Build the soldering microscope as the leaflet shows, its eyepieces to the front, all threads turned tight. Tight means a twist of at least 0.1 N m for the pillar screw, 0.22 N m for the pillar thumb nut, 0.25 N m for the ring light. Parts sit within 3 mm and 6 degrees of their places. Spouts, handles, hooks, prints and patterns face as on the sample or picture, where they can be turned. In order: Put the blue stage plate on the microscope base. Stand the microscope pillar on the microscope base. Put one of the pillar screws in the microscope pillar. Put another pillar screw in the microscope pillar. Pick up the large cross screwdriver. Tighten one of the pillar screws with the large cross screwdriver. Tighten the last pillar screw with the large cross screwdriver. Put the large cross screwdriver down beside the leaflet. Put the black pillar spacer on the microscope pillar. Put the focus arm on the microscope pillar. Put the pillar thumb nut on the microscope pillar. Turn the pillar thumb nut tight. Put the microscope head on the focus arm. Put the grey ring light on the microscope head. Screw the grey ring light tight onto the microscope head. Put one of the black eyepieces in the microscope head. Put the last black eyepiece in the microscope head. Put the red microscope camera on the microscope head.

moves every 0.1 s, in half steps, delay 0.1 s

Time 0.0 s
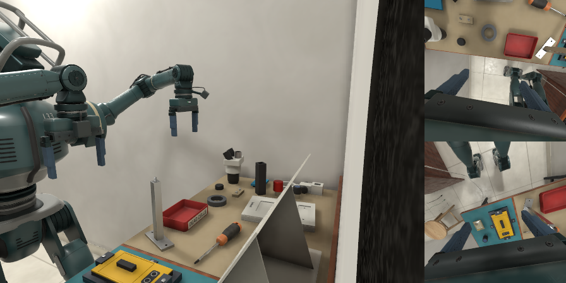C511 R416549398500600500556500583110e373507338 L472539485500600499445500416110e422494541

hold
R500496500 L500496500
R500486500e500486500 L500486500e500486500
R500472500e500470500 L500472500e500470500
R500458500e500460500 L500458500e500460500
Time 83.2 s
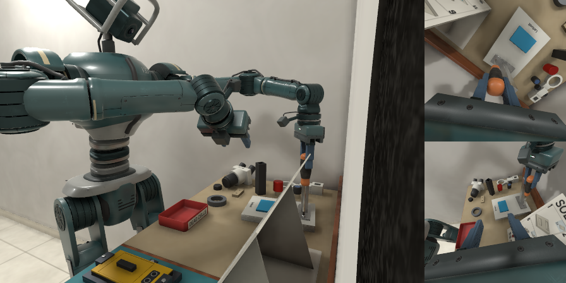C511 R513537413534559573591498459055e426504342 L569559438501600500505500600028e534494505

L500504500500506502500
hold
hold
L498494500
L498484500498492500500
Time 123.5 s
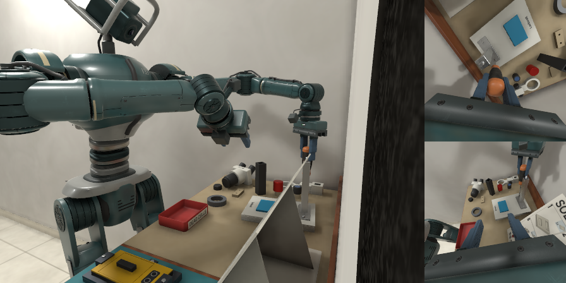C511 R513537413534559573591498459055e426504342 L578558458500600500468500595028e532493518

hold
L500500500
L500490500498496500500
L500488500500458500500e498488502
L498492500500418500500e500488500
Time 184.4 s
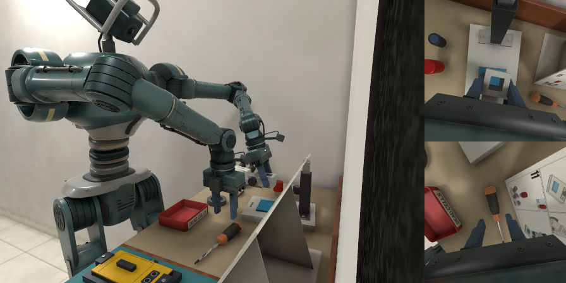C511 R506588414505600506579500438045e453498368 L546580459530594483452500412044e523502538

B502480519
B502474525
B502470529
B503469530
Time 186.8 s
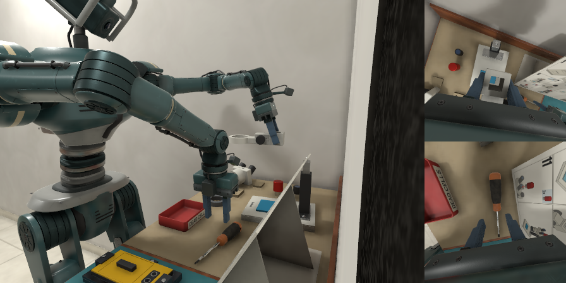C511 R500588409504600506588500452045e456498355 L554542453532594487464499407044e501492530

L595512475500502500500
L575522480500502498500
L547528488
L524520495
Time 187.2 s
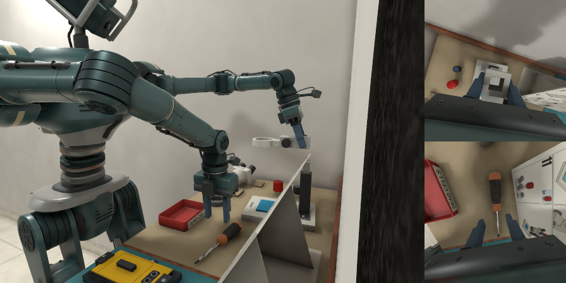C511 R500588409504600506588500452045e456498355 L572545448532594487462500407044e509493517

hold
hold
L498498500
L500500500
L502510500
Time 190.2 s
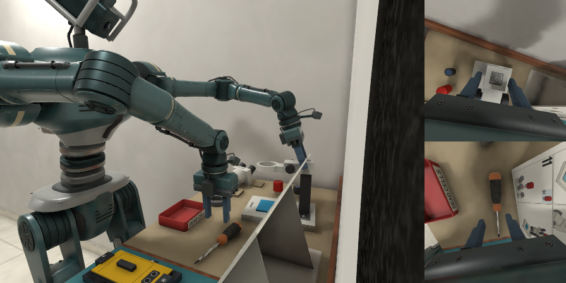C511 R500588409504600506588500452045e456498355 L572559449533594487463500407058e509498516

L477440511500498502503
L465450526500496504500e482478533
L454462542500496506500e472480547
L439478563500492508500
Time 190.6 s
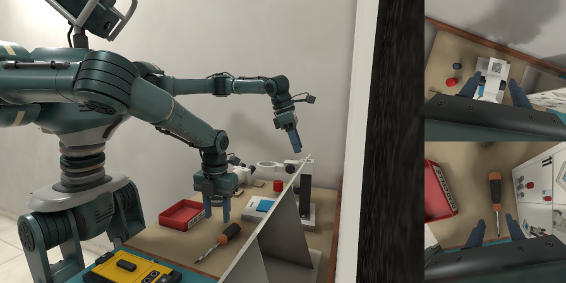C511 R500588409504600506588500452045e456498355 L566547452532594487464500407061e506494522

L428488576500490510500
L422492582500490510500
L422494584501490512500
L424498582501488512500
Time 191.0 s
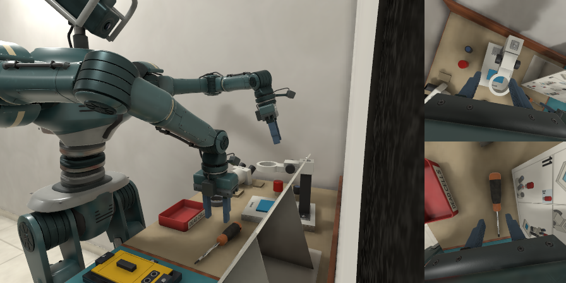C511 R500588409504600506588500452045e456498355 L552544468527596489470498405061e496494537

L424502584500488510500
L422504582500490510500
L424506582503490512500
L426518580503488512500
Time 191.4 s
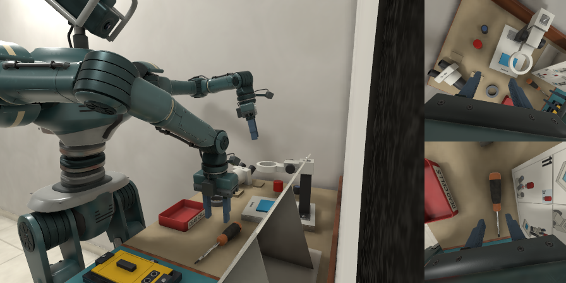C511 R500588409504600506588500452045e456498355 L535544485521597491478496402061e479496551

L428532580503488512500e408516539
L433550571503488512500e413518530
L441568565503488512500
L451582553503488512500
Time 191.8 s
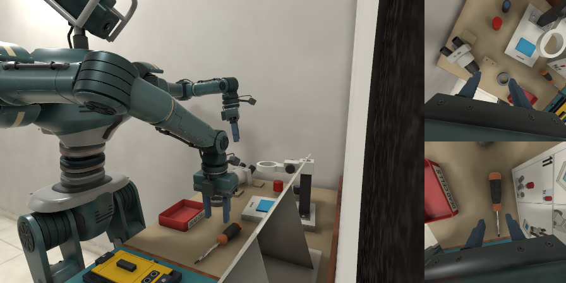C511 R500588409504600506588500452045e456498355 L520550502514599495487496401061e460499559

L456594546503488512500
L464594540502488510500
L464598540502488508500e484496501
L466598538502490508500e496498500
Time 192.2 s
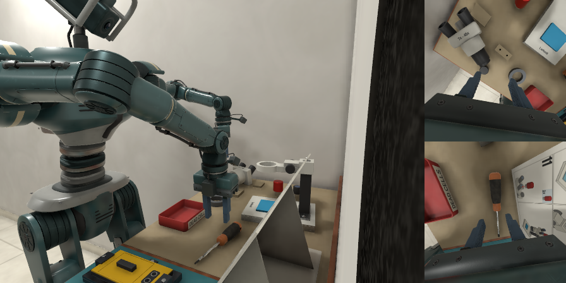C511 R500588409504600506588500452045e456498355 L511570512506600497496497400061e451498561

L468596536502490508500e508500498
L477586525502492506500
L489568513
L496540504
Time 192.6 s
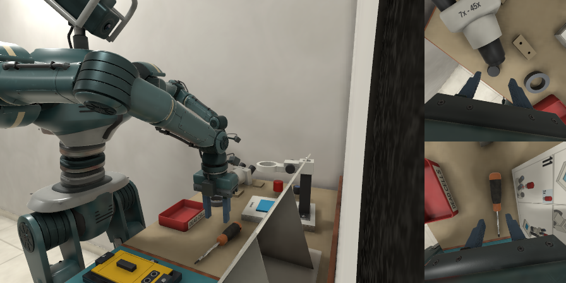C511 R500588409504600506588500452045e456498355 L504590520501600499504499400061e452498561

L498512500500500500500
L500500500
hold
L500504500500500500490
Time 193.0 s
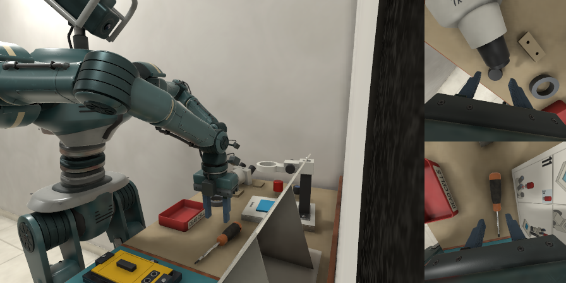C511 R500588409504600506588500452045e456498355 L504595520501600499504499400061e455498560

L496522498
L494542498502500502500e540494490
L494550500e551492487
L498544500e545494488
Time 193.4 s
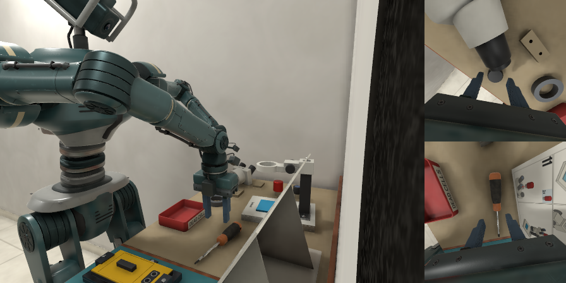C511 R500588409504600506588500452045e456498355 L503600520500600500504500400051e459498559

L500524500e526498493
L500506500
hold
L500500500500500500460
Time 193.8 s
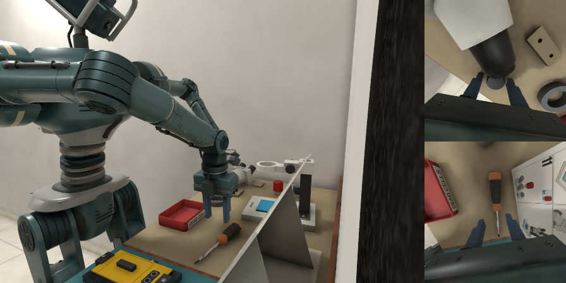C511 R500588409504600506588500452045e456498355 L503606520500600500504500400051e466497557

L500500500500500500460
L500500498500500500460
L500500500500500500461
L500500500
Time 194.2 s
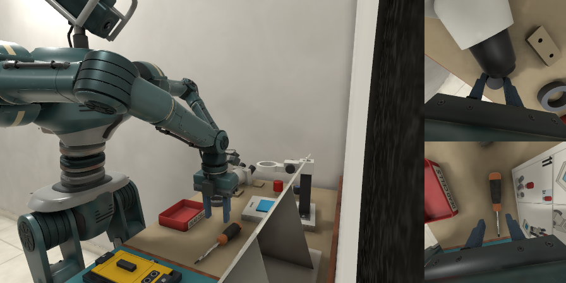C511 R500588409504600506588500452045e456498355 L503606520500600500504500400036e466497557

hold
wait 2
L500488500
L500474500
L496460500500498500500
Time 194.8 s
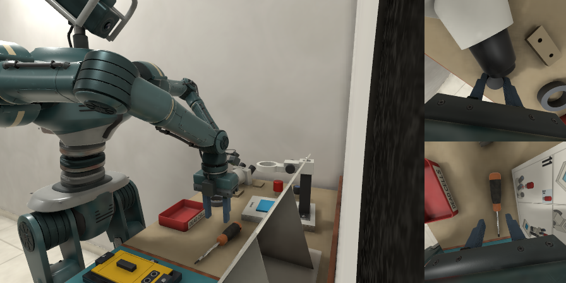C511 R500588409504600506588500452045e456498355 L503605520500600500504500400035e465497557

L492448502500494500500
L486428507500486500500
L479414511500482500500e417486516
L473404513500478500500e407488513
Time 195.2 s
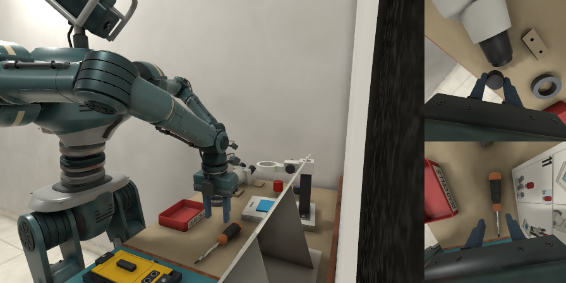C511 R500588409504600506588500452045e456498355 L501594521500600500509500400035e455494560

L471402513498478500500
L473400515500476500500
L473400515500476502500e426488496
L475398511500476502500e434492493
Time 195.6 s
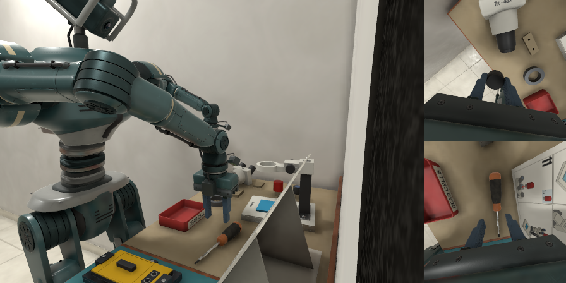C511 R500588409504600506588500452045e456498355 L495573524501600500525499403035e436490562

L482400503500474502500e456492494
L503408484500470502500e498498500
L528418463500466502500
L551448443500468502500
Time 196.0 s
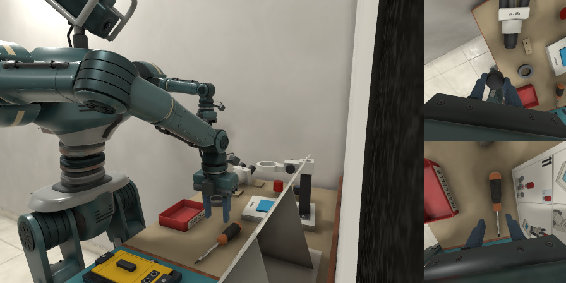C511 R500588409504600506588500452045e456498355 L492551524500600500544500410035e427489561

L569474431500472500500
L576492424500474500500
L576498422500476500500
L576500422500476500500
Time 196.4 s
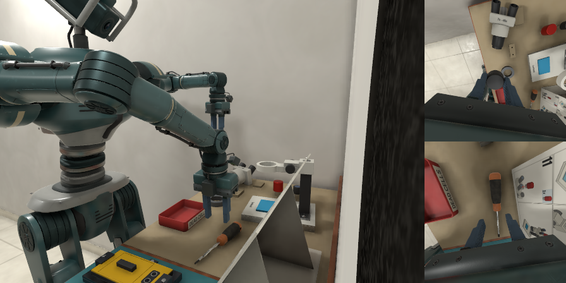C511 R500588409504600506588500452045e456498355 L505544510499600500562500422035e449490561

L576500424500476498500
L574500426500478498500
L574500424500478500500
L576500424500478500500
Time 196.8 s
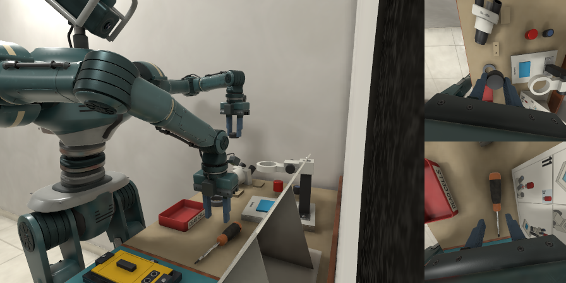C511 R500588409504600506588500452045e456498355 L521543494499600500575500434035e474494553

L576500426500478498500e587518434
L576498426500476498500e579508430
L576498424500476498500e572506424
L574500426500478498500e564510421
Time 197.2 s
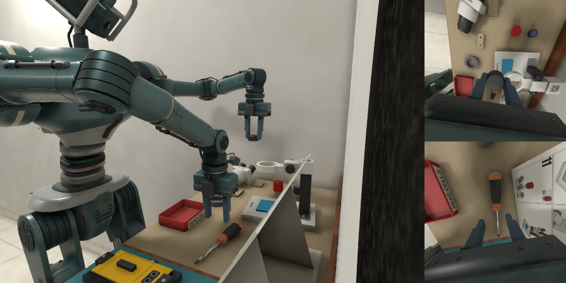C511 R500588409504600506588500452045e456498355 L537543478499600499585501448035e494499538

L574500426500478498500
L579502428500478498500
L581502432500478498500
L585506440500478498500
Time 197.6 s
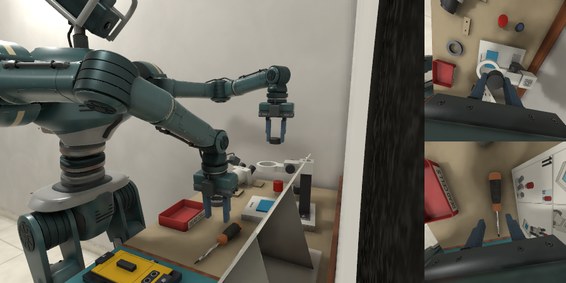C511 R500588409504600506588500452045e456498355 L553543462499600500593501463035e507501520

L588510448500478498500
L570520462500482498500
L549526476500490496500
L526520491500496496500
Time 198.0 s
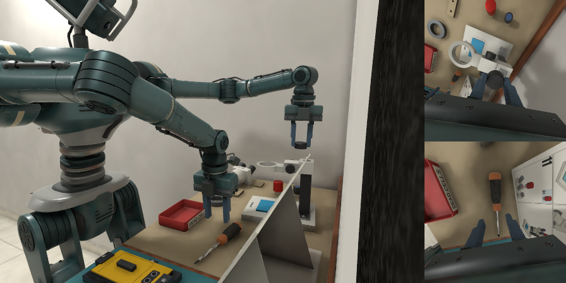C511 R500588409504600506588500452045e456498355 L570546450498600499597502478035e514501499

L508508500500498498500
L502500504
hold
L500500502500494500500
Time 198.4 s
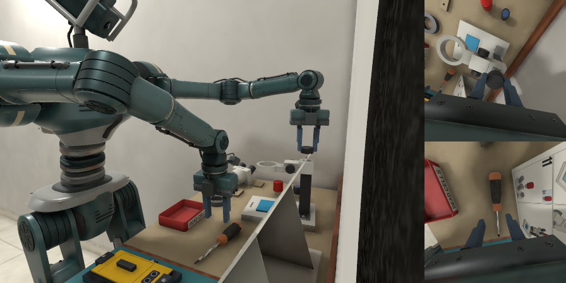C511 R500588409504600506588500452045e456498355 L573548448500600499598500480035e515502496

L500500500500460500500e500494502
L500500500500422500500
L502498500500404500500
L500500500500406500500
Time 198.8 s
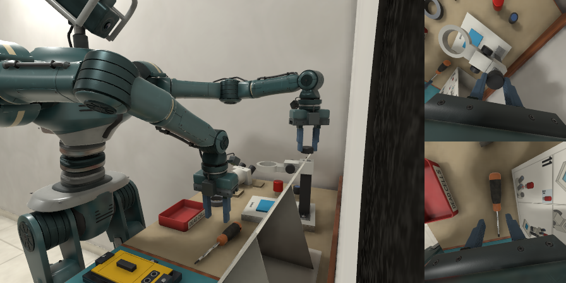C511 R500588409504600506588500452045e456498355 L573548449500600499600500509035e515501496

L500500500500440500500
hold
hold
L500500500500500500500
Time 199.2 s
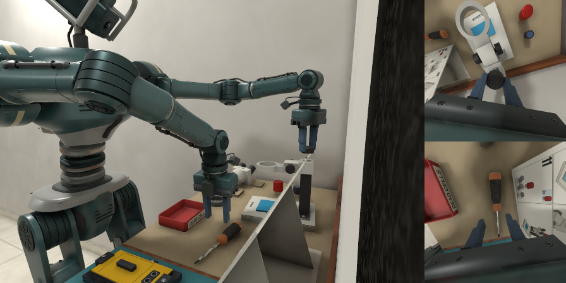C511 R500588409504600506588500452045e456498355 L573548449500600499586501551035e515502496

L500502500
L500510500
L500520500502500500500
L500522502
L500518500
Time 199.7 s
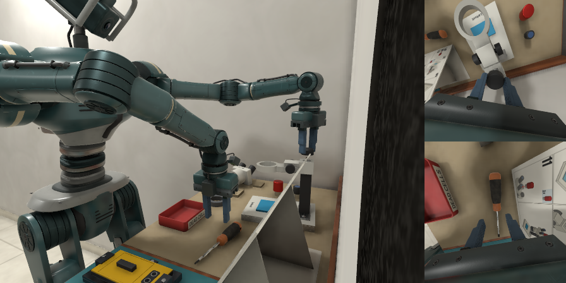C511 R500588409504600506588500452045e456498355 L573550449500600499586500552035e515503496

L500514500
L500512500
hold
hold
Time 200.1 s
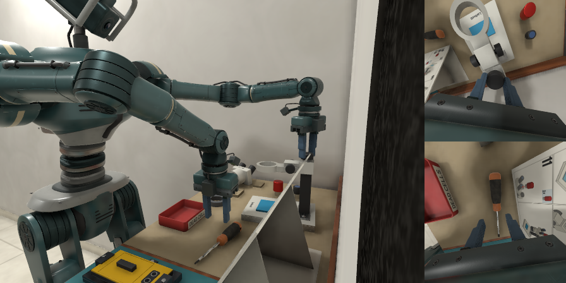C511 R500588409504600506588500452045e456498355 L573554449500600500586500552035e514505496

hold
hold
L502502500500544500500e500496500
L502502500500590500500
L502502500500610500500
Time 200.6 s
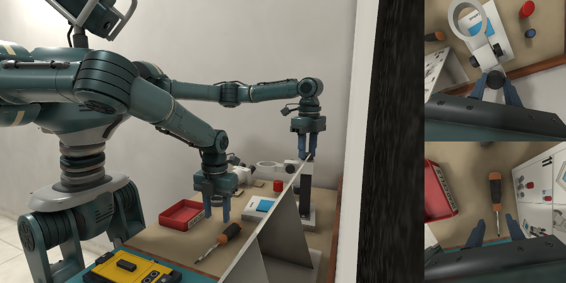C511 R500588409504600506588500452045e456498355 L573554449500600500591500541035e515504496

L502502500500612500500e500492502
L500502500500612500500
L500502500500612500500
L500502500500610502500
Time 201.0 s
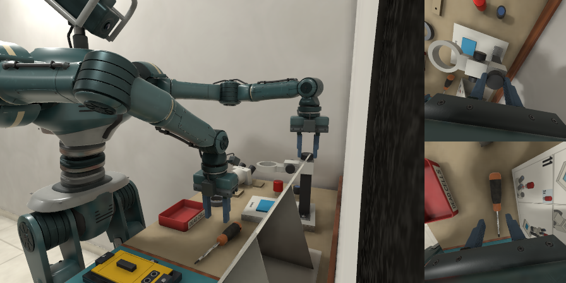C511 R500588409504600506588500452045e456498355 L573554449500600500592500462035e515503496

L500502500500610502500
L500502500500612500500e500492502
L500502500500610500500
L498502500500612502500
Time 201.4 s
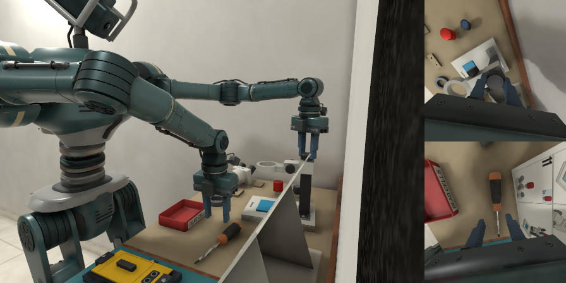C511 R500588409504600506588500452045e456498355 L573554449500600500536500407035e515503496

L498502500500612502500
L498502500500610500500
L498502500500612500500
L498502502500612502500e500492500
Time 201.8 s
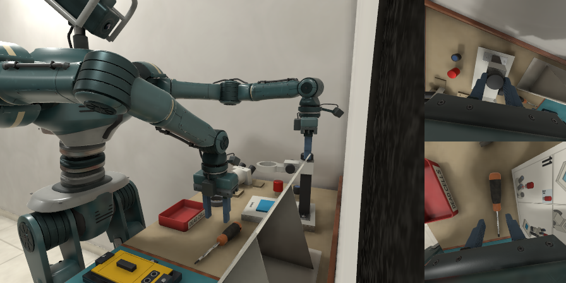C511 R500588409504600506588500452045e456498355 L573554448500600500456500410035e515503496

L498502502500612502500
L498502502500612500500
L498502502500610500500
L498502502500610502500
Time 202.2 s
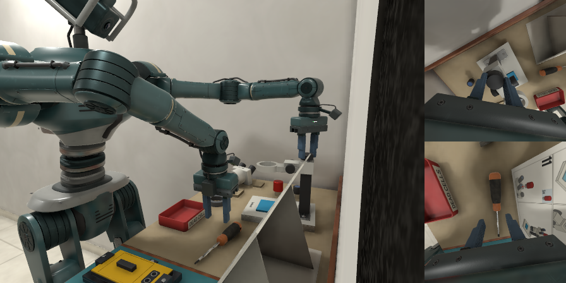C511 R500588409504600506588500452045e456498355 L573554448500600499404500471035e515502496

L498502502500612500500
L500502502500612500500e500492502
L500502504500612502500
L500502504500612500500
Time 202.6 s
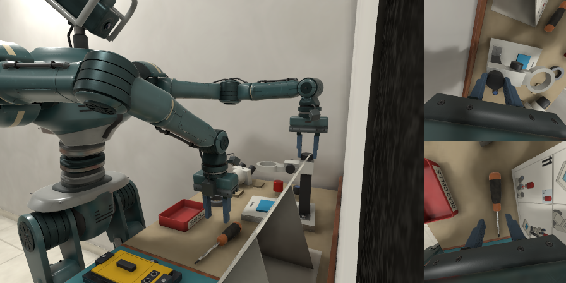C511 R500588409504600506588500452045e456498355 L573554448500600499413500549035e515501496

L500502504500612500500
L500502502500610500500
L500502502500610500500
L502502502500612500500e500492500
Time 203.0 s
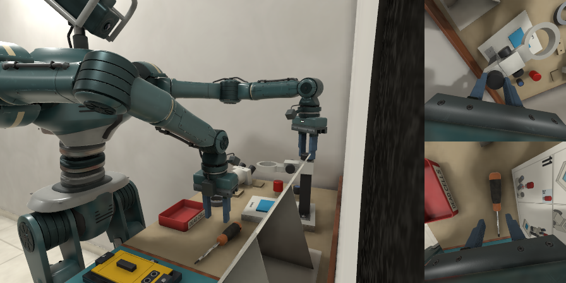C511 R500588409504600506588500452045e456498355 L573554448500600499477501597035e515501497

L502502502500604500500
L502502502500564500500
L502502502500524500500
L502502502500504500500
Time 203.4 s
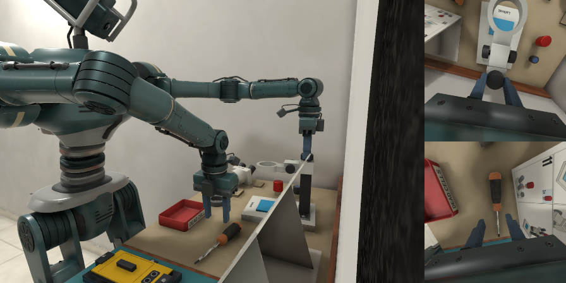C511 R500588409504600506588500452045e456498355 L573554449500600500544500590035e515501496

hold
hold
L502500500500498500513
L502498500500492500500
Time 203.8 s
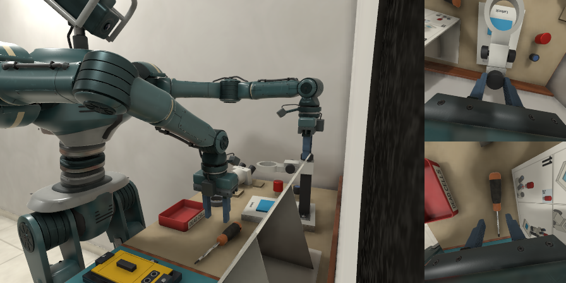C511 R500588409504600506588500452045e456498355 L573554449500600500546500589035e515501496

L500498500500454500500
L500498500500414500500
L500500500500392500500
L500500498500390500500
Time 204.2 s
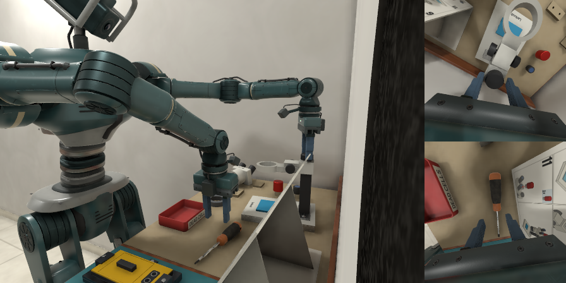C511 R500588409504600506588500452045e456498355 L573554449500600500505500600048e515501496

L500500498500388500500e500498500
L500500500500388500500
L500500500500390500500
L500502500502390500500
